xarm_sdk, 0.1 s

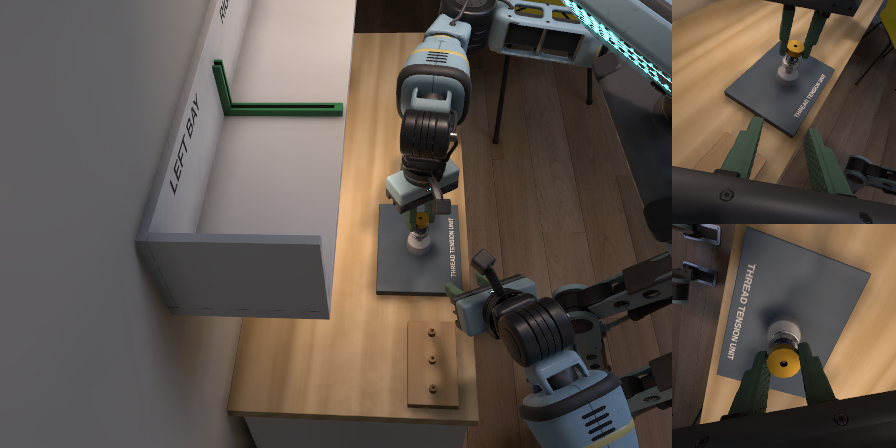R 495 -34 93, 0 -1 -100, 88 47 0, 28. L 436 129 130, 27 -74 -62, -94 -34 -1, 42. Base. Camera 582 700 1020, 5 -62 -78, -100 -1 -6
right.set_servo_cartesian([494.8, -34.0, 92.8, -179.8, 0.5, 118.0])
right.set_gripper_position(217)
left.set_servo_cartesian([436.4, 129.0, 130.3, -179.4, -51.9, -70.6])
left.set_gripper_position(321)
base.move(0.0, 0.0, 0.0)

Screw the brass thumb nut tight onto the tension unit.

right.set_servo_cartesian([493.9, -34.2, 92.8, -179.8, 0.5, 89.4])
right.set_gripper_position(0)
left.set_servo_cartesian([435.9, 128.8, 130.6, -179.3, -51.9, -70.6])
